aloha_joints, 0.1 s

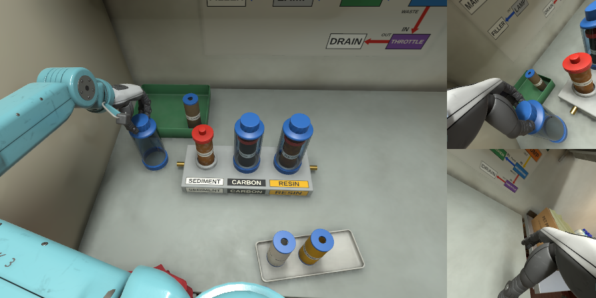R joints 96 37 -89 124 54 -89 87, 461 -105 259, 0 0 -100, 100 0 0, 96, tips 15 -12 123, 21 106 124, 4 106 125. L joints 90 110 -101 89 99 -37 -10, 321 672 180, 0 0 -100, -96 -26 0, 35, tips 16 -22 124, 22 -73 125, 4 -72 125. Torso joints 349. Base. Camera 70 256 671, 48 32 -82, 53 -85 -2
[1.567, 1.921, -1.757, 1.552, 1.724, -0.653, -0.177, 0.37, 0.016, -0.022, 0.124, 0.022, -0.073, 0.125, 0.004, -0.072, 0.125, 1.668, 0.639, -1.553, 2.160, 0.938, -1.553, 1.522, 1.00, 0.015, -0.012, 0.123, 0.021, 0.106, 0.124, 0.004, 0.106, 0.125, 0.349, 0.000, 0.000, 0.000]

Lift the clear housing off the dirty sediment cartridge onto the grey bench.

[1.568, 1.910, -1.783, 1.541, 1.737, -0.629, -0.191, 0.21, 0.019, -0.053, 0.114, 0.021, -0.052, 0.119, 0.005, -0.063, 0.122, 1.666, 0.638, -1.555, 2.158, 0.936, -1.551, 1.522, 1.00, 0.015, -0.012, 0.123, 0.021, 0.106, 0.124, 0.004, 0.106, 0.125, 0.349, 0.000, 0.000, 0.000]
